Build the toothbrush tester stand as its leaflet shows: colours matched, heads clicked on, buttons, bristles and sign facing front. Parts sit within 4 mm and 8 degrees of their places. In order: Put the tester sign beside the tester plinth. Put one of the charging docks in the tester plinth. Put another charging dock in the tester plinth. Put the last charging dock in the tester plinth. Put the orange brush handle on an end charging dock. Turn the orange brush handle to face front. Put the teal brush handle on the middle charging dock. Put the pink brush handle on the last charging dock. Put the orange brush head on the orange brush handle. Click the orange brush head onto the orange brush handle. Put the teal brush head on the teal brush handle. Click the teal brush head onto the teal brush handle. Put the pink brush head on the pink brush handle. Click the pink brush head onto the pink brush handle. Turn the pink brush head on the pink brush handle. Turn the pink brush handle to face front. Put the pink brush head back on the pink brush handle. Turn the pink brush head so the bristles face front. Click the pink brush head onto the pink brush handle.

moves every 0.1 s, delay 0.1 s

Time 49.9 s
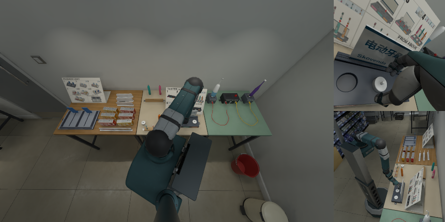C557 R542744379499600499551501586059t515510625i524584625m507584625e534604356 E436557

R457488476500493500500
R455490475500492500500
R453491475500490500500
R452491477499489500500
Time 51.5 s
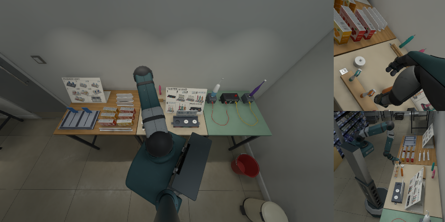C557 R458731371500600500469500595060t515509625i524584625m507584625e464592362 E436557

R454509524500490500500
R457518522501491500500
R463527519501493501500
R473534514500496501500
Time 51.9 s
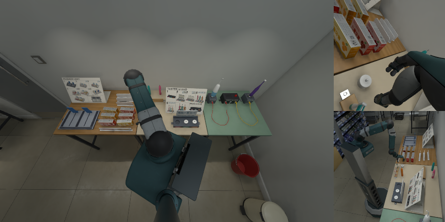C557 R441737380501600500458500591060t515509625i524584625m507584625e456595359 E436557

R483536508500498501500
R492530503
R498521501
R500511500
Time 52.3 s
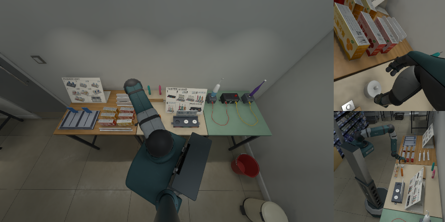C557 R435751383500600500455500589060t515509625i524584625m507584625e451609359 E436557

hold
hold
hold
R500507499
R501515499500499499500
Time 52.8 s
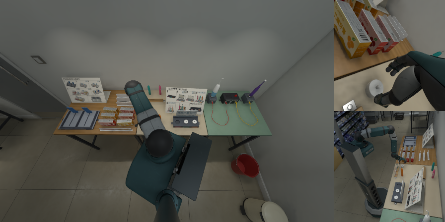C557 R435753383500600500455500589060t515509625i524584625m507584625e451612359 E436557

R501519499
R501519500
R500517500
R500513500
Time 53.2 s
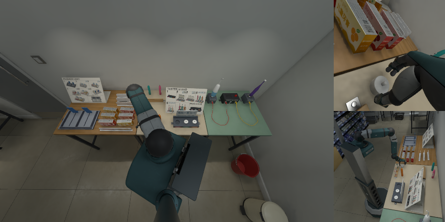C557 R435761383501600500454500589060t515509625i524584625m507584625e452620358 E436557

R500507500
hold
hold
Rt500505500i500495500m500495500
hold
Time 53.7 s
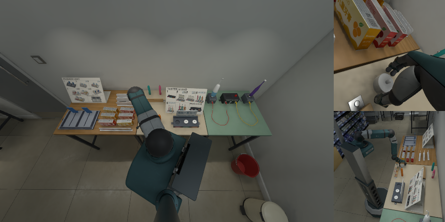C557 R435764383501600500454500589060t515509625i524584625m507584625e452624358 E436557

Rt500505500i500495500m500495500
Rt500504500i500495500m500495500
Rt500504500i500495500m500495500
Ri500495500m500495500
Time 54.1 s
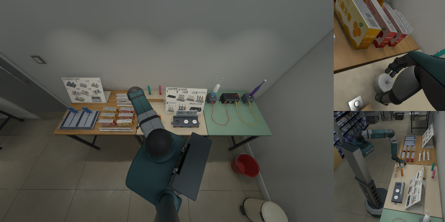C557 R435764383501600500454500589049t516514625i524578625m507578625e452624358 E436557

Rt500504500i500495500m500495500
Rt499504500i500495500m500495500
Rt499501500i500495500m500495500
Rt500503500i499499500m500499500
